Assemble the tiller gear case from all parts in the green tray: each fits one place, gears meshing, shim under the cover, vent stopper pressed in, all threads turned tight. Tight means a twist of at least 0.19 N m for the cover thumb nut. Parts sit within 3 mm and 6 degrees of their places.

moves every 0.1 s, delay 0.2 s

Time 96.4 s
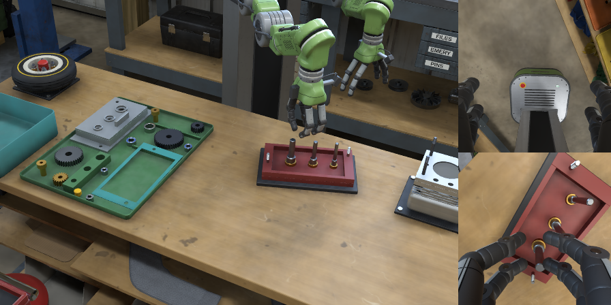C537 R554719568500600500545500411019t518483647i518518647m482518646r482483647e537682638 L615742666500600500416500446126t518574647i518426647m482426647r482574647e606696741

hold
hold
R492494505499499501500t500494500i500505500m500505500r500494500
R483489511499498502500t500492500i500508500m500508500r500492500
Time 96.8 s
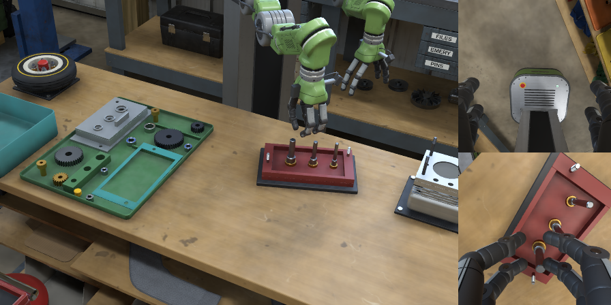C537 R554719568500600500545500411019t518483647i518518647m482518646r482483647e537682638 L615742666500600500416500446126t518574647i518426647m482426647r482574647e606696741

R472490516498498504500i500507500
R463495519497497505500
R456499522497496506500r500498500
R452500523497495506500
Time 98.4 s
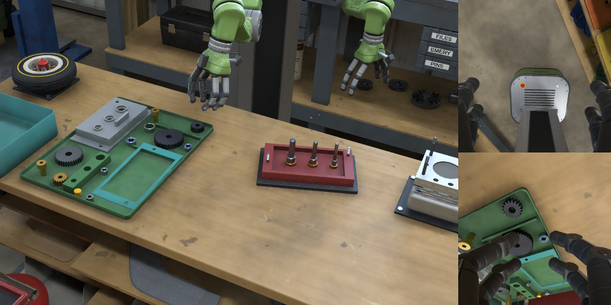C537 R488719597475595479563500423035t518475647i518526647m482525646r482475647e518698676 L615742666500600500416500446126t518574647i518426647m482426647r482574647e606696740

R492523507
R497516503
R500507501
hold
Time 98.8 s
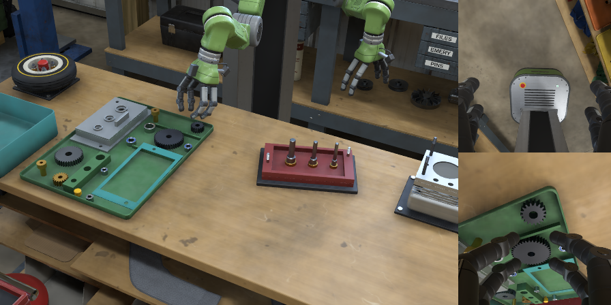C537 R480731603472593475566500425035t518475647i518526647m482525646r482475647e518706685 L615742666500600500416500446126t518574647i518426647m482426647r482574647e606696740

hold
hold
R500506502
R500513503
R501516503
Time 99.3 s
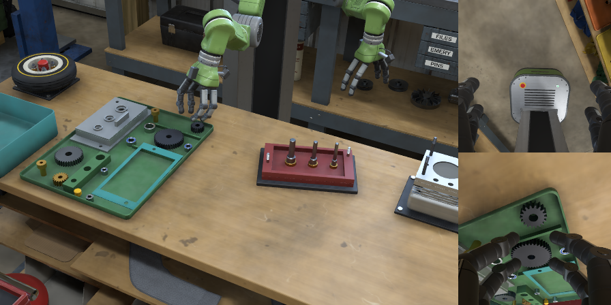C537 R480732603472593475566500425035t518475647i518526647m482525646r482475647e518707685 L615742666500600500416500446126t518574647i518426647m482426647r482574647e606696740

R501516502
R501514502
R500511502
R500508501
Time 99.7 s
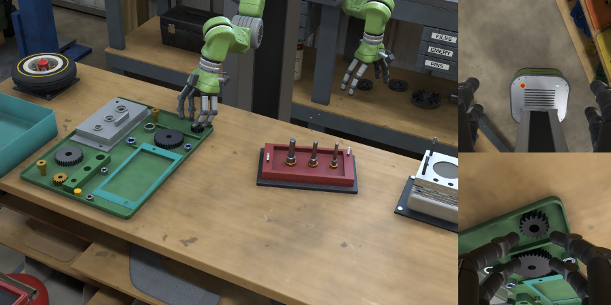C537 R480738604472593476566500425035t518475647i518526647m482525646r482475647e519709687 L615742666500600500416500446126t518574647i518426647m482426647r482574647e606696740

R500505501
hold
hold
R500499501
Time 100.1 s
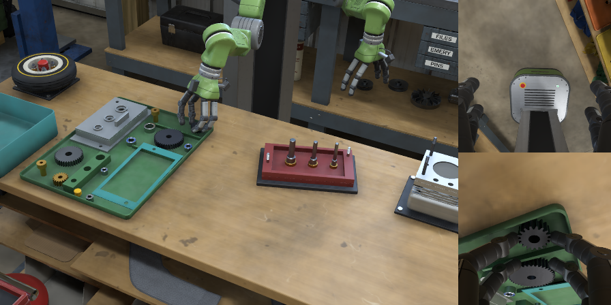C537 R480742604472593476566500425035t518475647i518526647m482525646r482475647e519710688 L615742666500600500416500446126t518574647i518426647m482426647r482574647e606696740

Rt500505500i500494500m500496500r500506500
hold
Rt500505500m500496500
Rt500500499i500500499m500496500r500506499
Rt500500499m500496500r500506500
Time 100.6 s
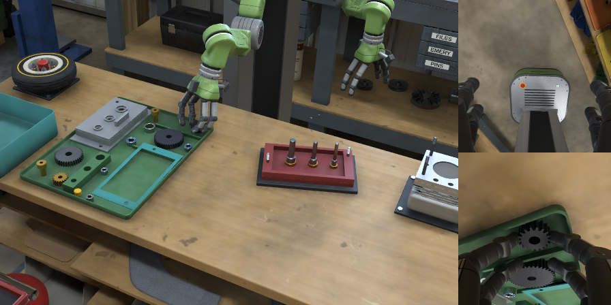C537 R480743604472593475566500425031t518477647i518524647m482523646r482478647e519710688 L615742666500600500416500446126t518574647i518426647m482426647r482574647e606696740

Rm500496500
Rm500496500r500505500
Rm500496500r500505500
Rm500496500r500505500
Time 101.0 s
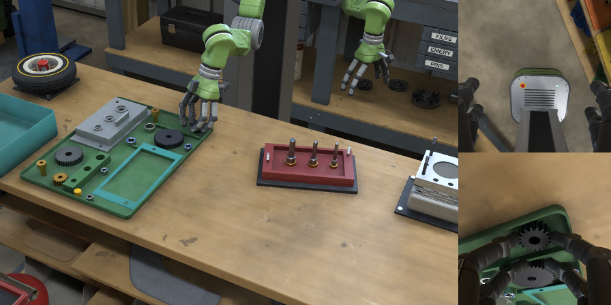C537 R480743604472593476566500425033t518476647i518525647m482519646r482484647e519710688 L615742666500600500416500446126t518574647i518426647m482426647r482574647e606696740

Rm500496500r500505500
Rm500496500r500505500
Rm500496500r500505500
Rm500496500r500505500
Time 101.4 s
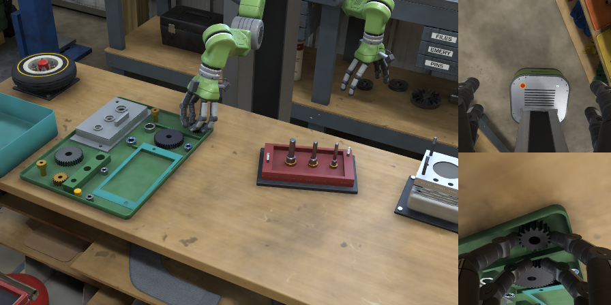C537 R480743604472593475566500425033t518476647i518525647m482515646r482489647e519710688 L615742666500600500416500446126t518574647i518426647m482426647r482574647e606696740

Rm500495500
Rm500495500
Rm500495500
Rt500503499i500495499m500495498r500506497
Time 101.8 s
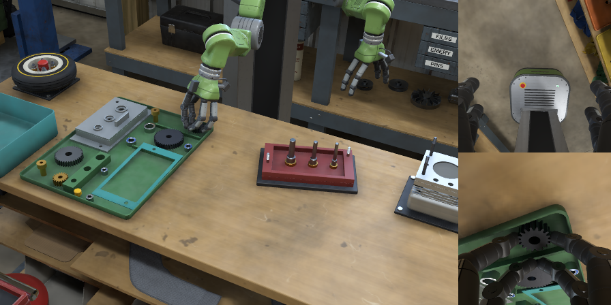C537 R480743604472593475566500425033t518476647i518525647m482510647r482495647e519710688 L615742666500600500416500446126t518574647i518426647m482426647r482574647e606696740

Rt500511497i500485496m500486493r500516492
Rt500517494i500476491m500478487r500525486
Rt500519493i500474489m500476485r500527484
Ri500473489m500475486
Ri500474490
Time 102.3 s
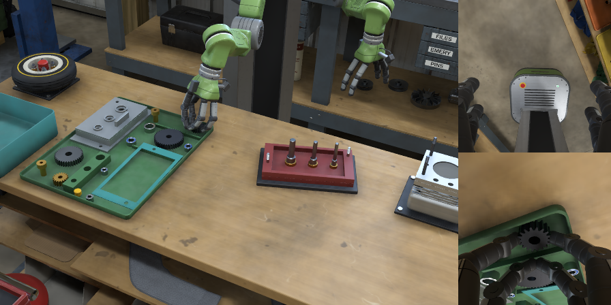C537 R480743604472593475566500425029t518478646i518523646m482507646r482496646e519710688 L615742666500600500416500446126t518574647i518426647m482426647r482574647e606696740

Rt500513496i500482494m500483491r500519490
Rt500508497i500489497m500489495r500513494
hold
R500498501
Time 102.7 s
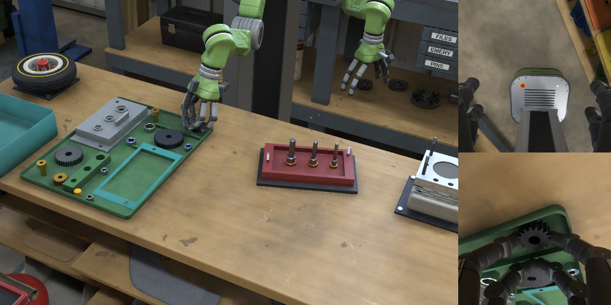C537 R480743604472593475566500425028t518478646i518522646m482507646r482497646e519710688 L615742666500600500416500446126t518574647i518426647m482426647r482574647e606696740

R500495501
R500493501
R500491502
R500489502
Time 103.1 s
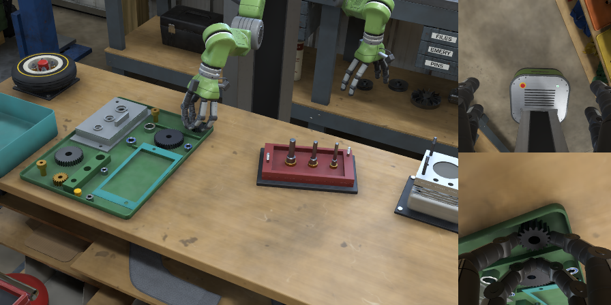C537 R480742604472593475566500425029t518477646i518523646m482507646r482496647e519710688 L615742666500600500416500446126t518574647i518426647m482426647r482574647e606696740

R500486501t500510497i500487496m500487494r500515493
R501483500t500512496i500484495m500484492r500517491
R502480500t500514496i500481494m500482491r500520490
R504476497500501500500t500515495i500479492m500479489r500522488
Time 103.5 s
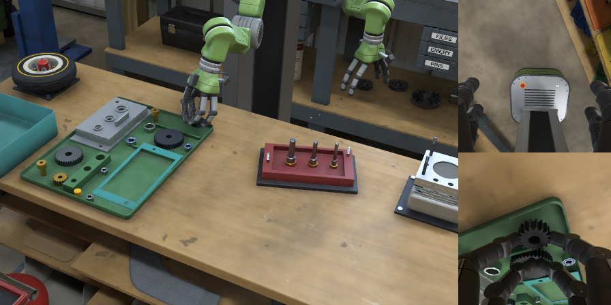C537 R480737604472593475566500425029t518478646i518523646m482507646r482497647e519709687 L615742666500600500416500446126t518574647i518426647m482426647r482574647e606696740

R507472494t500517494i500476491m500477488r500524486
R514468487500502500500t500518493i500474489m500475486r500526484
R522465480500503500500
R531468474500504500500
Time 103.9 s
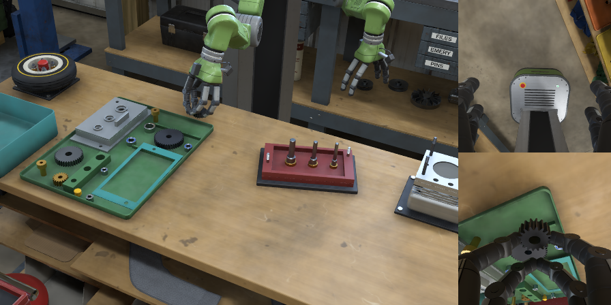C537 R482729602471593476565500424028t518478646i518523646m482507646r482497647e518706683 L615742666500600500416500446126t518574647i518426647m482426647r482574647e606696740

R539474471500505499500
R545482473500505499500
R549490478499505500500
R552496485499506500500
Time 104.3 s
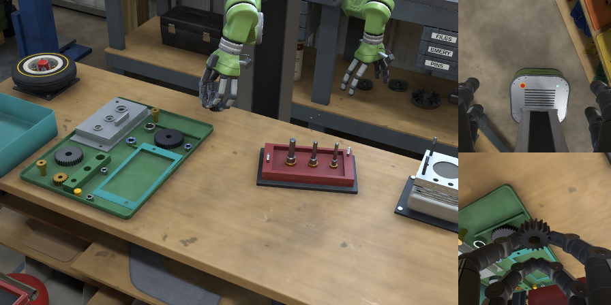C537 R496715590470593478560500420028t518478646i518522646m482507646r482497647e519698671 L615742666500600500416500446126t518574647i518426647m482426647r482574647e606696740

R554498493499506499500
R554498493500506499500
R553498486500506499500e522482482 Le500501499
R552498479500506500500e524481475
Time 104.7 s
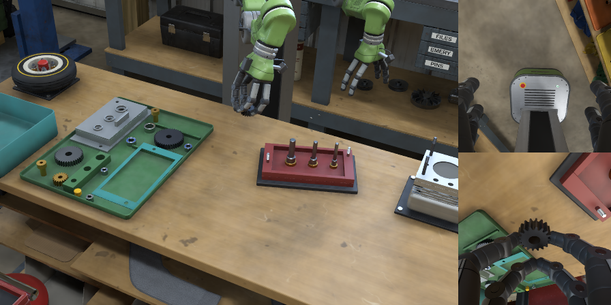C537 R517714583468593480553500415028t518478646i518522646m482507646r482497647e526693663 L615742666500600500416500446126t518574647i518426647m482426647r482574647e606696741

R552499477499506500500e526484471
R552500477499506499500e528486471
R552498477499506499500
R552498477499506499500
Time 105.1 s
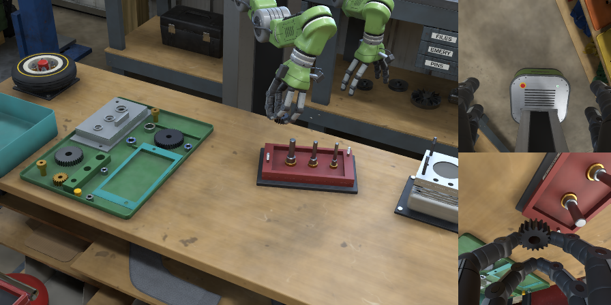C537 R536714575466593484546501411028t518478646i518522646m482507646r482497647e536686653 L615742666500600500416500446126t518574647i518426647m482426647r482574647e606696740

R552498477499506499500
R548499479499505499500
R540499483499504498500
R527502488499503498500
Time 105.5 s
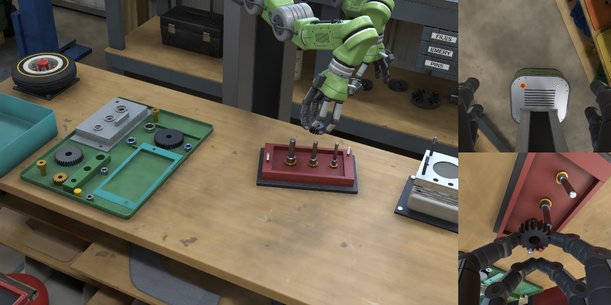C537 R560714563464592488536501407028t518478646i518522646m482507646r482497647e549678639 L615742666500600500416500446126t518574647i518426647m482426647r482574647e606696740

R515506493
R506507498
hold
hold
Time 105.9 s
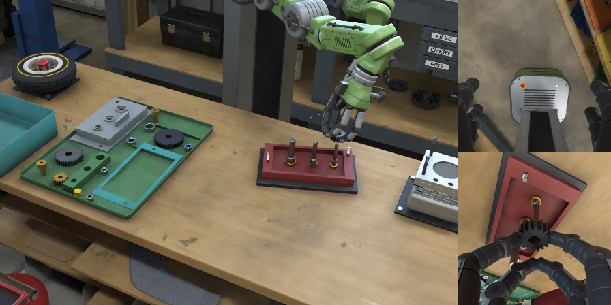C537 R571716558464593489532501405028t518478646i518522646m482507646r482497647e557671632 L615742666500600500416500446126t518574647i518426647m482426647r482574647e606696741

hold
hold
hold
R499499501
R498499501
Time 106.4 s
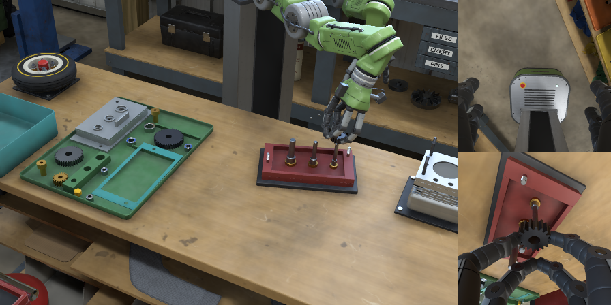C537 R571717558465593488532500405028t518478646i518522646m482507646r482497647e557672632 L615742666500600500416500446126t518574647i518426647m482426647r482574647e606696741

hold
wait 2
R500503501
R501508500
R501514500500500501500
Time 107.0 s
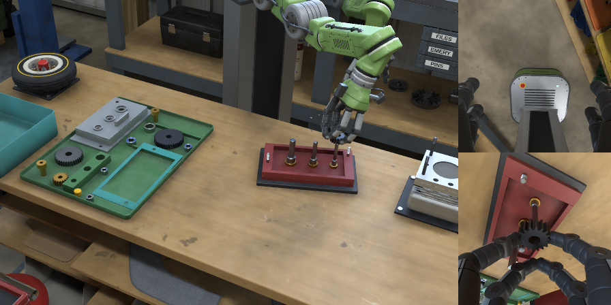C537 R570717557465593488532500405028t518478646i518522646m482507646r482497647e557673632 L615742666500600500416500446126t518574647i518426647m482426647r482574647e606696741

R500517501
R499520502500500500500
R499519501
R500517501
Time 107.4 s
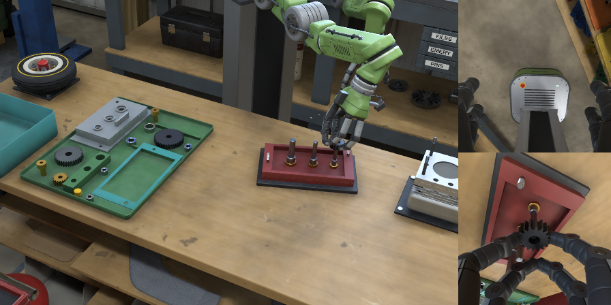C537 R571722557464593489532501405028t518478646i518522646m482507646r482497647e557674632 L615742666500600500416500446126t518574647i518426647m482426647r482574647e606696741

R500513502
R500509502
R500506502
R500504501
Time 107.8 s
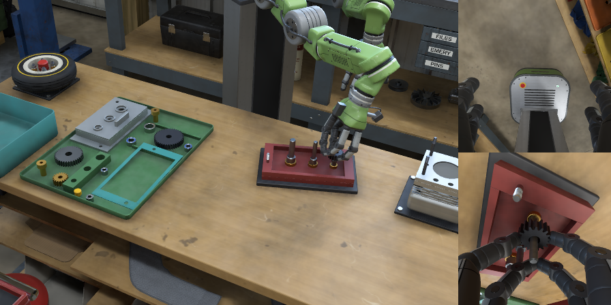C537 R571730557464593489532501405028t518478646i518522646m482507646r482497647e557677632 L615742666500600500416500446126t518574647i518426647m482426647r482574647e606696741

R499504501
hold
hold
hold
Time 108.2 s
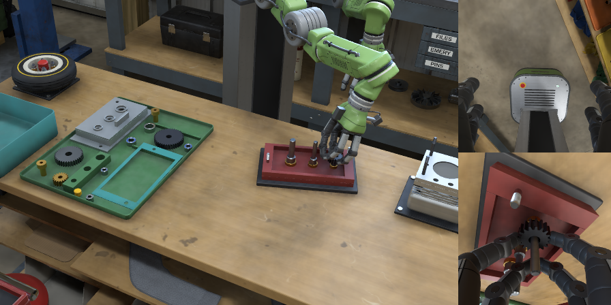C537 R571733557464593489532501405028t518478646i518522646m482507646r482497647e557678632 L615742666500600500416500446126t518574647i518426647m482426647r482574647e606696741

hold
hold
R500498502
hold
hold
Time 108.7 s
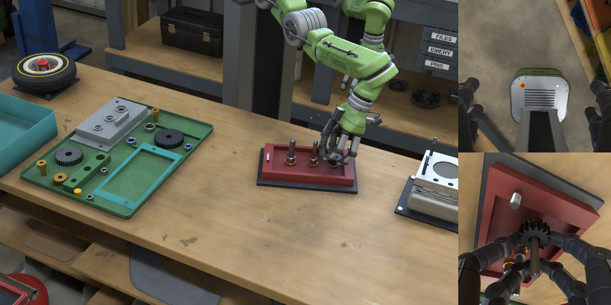C537 R571733557464593489532501405028t518478646i518522646m482507646r482497647e557678632 L615742666500600500416500446126t518574647i518426647m482426647r482574647e606696741

hold
R500501502
R500503502
R500503502
R500502501t500514495i500481494m500480490r500520489
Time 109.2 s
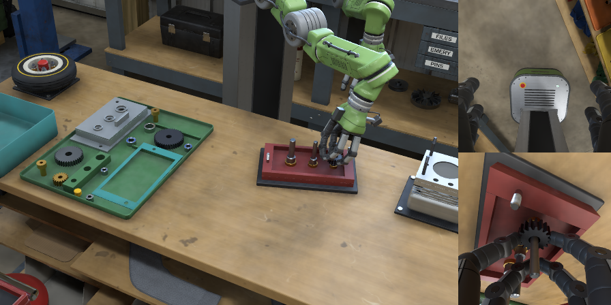C537 R571733557464593489532501405028t518478646i518522646m482507646r482497647e557679633 L615742666500600500416500446126t518574647i518426647m482426647r482574647e606696741

Rt500505498i500493498m500493497r500507496
Rt500499500i500501500m500501500r500499500
R499499502t500499500i500501500m500501500r500499500
Rt500498500i500501500m500502500r500499500
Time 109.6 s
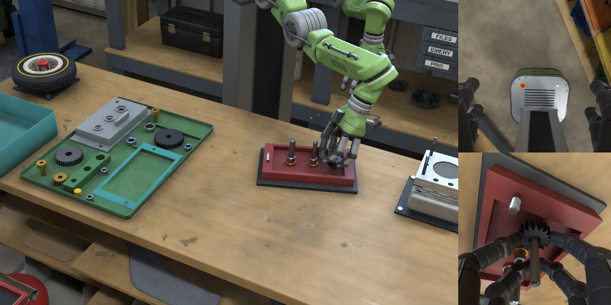C537 R571735557464593489532501405029t518478646i518523646m482508646r482497647e557679633 L615742666500600500416500446126t518574647i518426647m482426647r482574647e606696741

Rt500498500i500502500m500502500r500498500
Rt500494500i500505500m500507500r500494500
Rt500493500i500508500m500515500r500485500
Rt500496500i500506500m500515500r500481500
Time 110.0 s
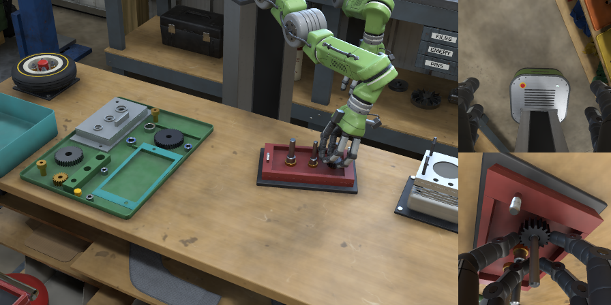C537 R571735557464593488532501405034t518475647i518525647m482510647r482495647e557679633 L615742666500600500416500446126t518574647i518426647m482426647r482574647e606696741

Rt501500500i500502500m500511500r500483500
Rt500503500i500498500
Rt500503500i500496500
Ri500496500
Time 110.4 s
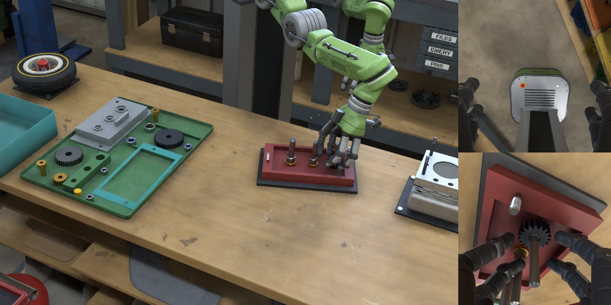C537 R571735557464593489532501405046t518470647i518531647m482525647r482478647e557679633 L615742666500600500416500446126t518574647i518426647m482426647r482574647e606696741

hold
Rt500501500
R500497501
R500491501
R500482502
